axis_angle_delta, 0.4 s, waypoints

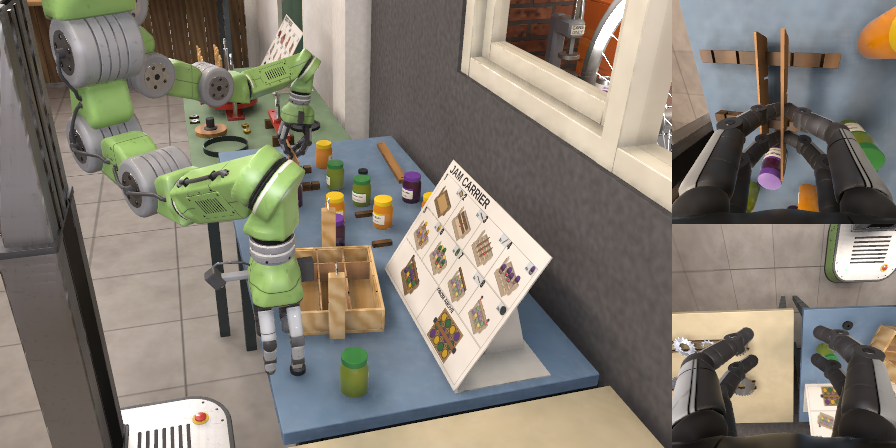R 297 -568 241, 0 0 -100, 0 100 0, 66, tips 18 -41 147, 18 41 147, -18 41 147, -18 -41 147. L 493 455 102, -17 0 -99, 99 2 -17, 0, tips 19 5 145, 18 -7 145, -18 -7 146, -18 6 146. Base. Camera 209 -1306 841, 20 85 -48, 97 -23 -1

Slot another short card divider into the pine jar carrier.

right position: 0.0 -0.1 0.0; rotation: 0.98 0.19 -0.02 0.1; gripper: 6.6; thumb: 0.0 0.0 0.0; index: 0.0 0.0 0.0; middle: 0.0 0.0 0.0; ring: 0.0 0.0 0.0
left position: -1.7 -15.1 3.5; rotation: 0.06 -0.01 1.00 20.4; thumb: 0.0 -2.5 -1.6; index: 0.0 3.4 -2.4; middle: 0.0 3.7 -2.6; ring: 0.0 -3.6 -2.5
base: 0.0 0.0 0.0
